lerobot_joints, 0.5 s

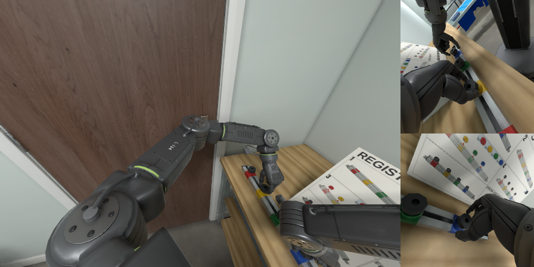R joints 119 1 -133 118 85 -76 161, 419 -62 53, 0 0 -100, 62 -78 0, 30, tips 13 10 104, 13 69 105, 5 36 62, -8 34 55, -18 33 50. L joints 87 30 -102 69 131 -77 -95, 528 107 53, 0 -1 -100, 57 82 -1, 13, tips 19 -22 104, 12 -59 105, 6 -37 53, -8 -34 48, -18 -35 44. Torso joints 676. Base. Camera 118 63 544, 57 59 -57, 71 -70 0
{"right_j1.pos": 118.6, "right_j2.pos": 0.7, "right_j3.pos": -133.3, "right_j4.pos": 117.7, "right_j5.pos": 85.2, "right_j6.pos": -75.6, "right_j7.pos": 160.9, "right_grip.pos": 38, "right_thumb_x.pos": 12.6, "right_thumb_y.pos": 9.6, "right_thumb_z.pos": 104.5, "right_index_x.pos": 12.6, "right_index_y.pos": 68.9, "right_index_z.pos": 105.5, "right_middle_x.pos": 5.4, "right_middle_y.pos": 36.3, "right_middle_z.pos": 62.3, "right_ring_x.pos": -8.4, "right_ring_y.pos": 33.7, "right_ring_z.pos": 55.3, "right_little_x.pos": -18.2, "right_little_y.pos": 33.1, "right_little_z.pos": 50.0, "left_j1.pos": 87.2, "left_j2.pos": 29.6, "left_j3.pos": -101.6, "left_j4.pos": 68.6, "left_j5.pos": 130.9, "left_j6.pos": -76.7, "left_j7.pos": -94.9, "left_grip.pos": 17, "left_thumb_x.pos": 19.3, "left_thumb_y.pos": -21.9, "left_thumb_z.pos": 103.9, "left_index_x.pos": 12.0, "left_index_y.pos": -58.6, "left_index_z.pos": 105.1, "left_middle_x.pos": 5.5, "left_middle_y.pos": -37.2, "left_middle_z.pos": 53.2, "left_ring_x.pos": -8.4, "left_ring_y.pos": -34.2, "left_ring_z.pos": 47.8, "left_little_x.pos": -18.3, "left_little_y.pos": -34.8, "left_little_z.pos": 43.5, "t1.pos": 675.9, "forward.pos": 0.0, "left.pos": 0.0, "turn_left.pos": 0.0}

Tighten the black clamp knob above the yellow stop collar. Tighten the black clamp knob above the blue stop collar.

{"right_j1.pos": 118.6, "right_j2.pos": 0.6, "right_j3.pos": -133.2, "right_j4.pos": 117.7, "right_j5.pos": 85.2, "right_j6.pos": -75.6, "right_j7.pos": 160.9, "right_grip.pos": 38, "right_thumb_x.pos": 12.8, "right_thumb_y.pos": 9.6, "right_thumb_z.pos": 104.4, "right_index_x.pos": 12.6, "right_index_y.pos": 68.8, "right_index_z.pos": 105.5, "right_middle_x.pos": 5.4, "right_middle_y.pos": 36.9, "right_middle_z.pos": 61.8, "right_ring_x.pos": -8.4, "right_ring_y.pos": 33.7, "right_ring_z.pos": 55.8, "right_little_x.pos": -18.0, "right_little_y.pos": 33.2, "right_little_z.pos": 50.1, "left_j1.pos": 87.2, "left_j2.pos": 29.9, "left_j3.pos": -101.6, "left_j4.pos": 69.2, "left_j5.pos": 130.8, "left_j6.pos": -76.4, "left_j7.pos": -94.3, "left_grip.pos": 0, "left_thumb_x.pos": 19.8, "left_thumb_y.pos": -21.7, "left_thumb_z.pos": 104.0, "left_index_x.pos": 12.0, "left_index_y.pos": -59.7, "left_index_z.pos": 105.1, "left_middle_x.pos": 5.5, "left_middle_y.pos": -37.4, "left_middle_z.pos": 53.1, "left_ring_x.pos": -8.4, "left_ring_y.pos": -34.5, "left_ring_z.pos": 47.6, "left_little_x.pos": -17.7, "left_little_y.pos": -34.2, "left_little_z.pos": 43.9, "t1.pos": 675.9, "forward.pos": 0.0, "left.pos": 0.0, "turn_left.pos": 0.0}
